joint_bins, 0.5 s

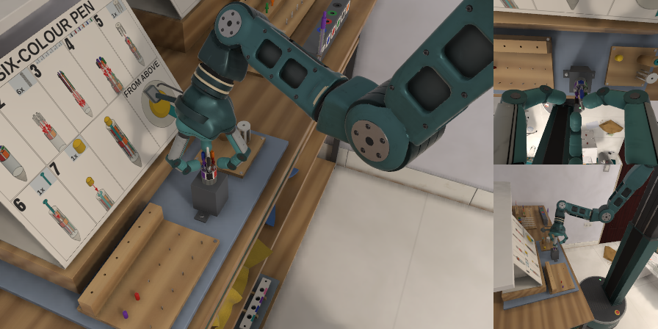R joints 21 16 82 40 -92 96, 478 -77 139, 3 -1 -100, -41 -91 0, 31, tips 0 -25 136, 18 10 130, -22 13 137. Torso joints 834. Base. Camera 146 419 760, 32 -61 -73, -89 -46 0

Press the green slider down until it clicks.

127 128 127 128 129 128 73 128 128 128 132 130 130 128 128 128 128 128 128 128
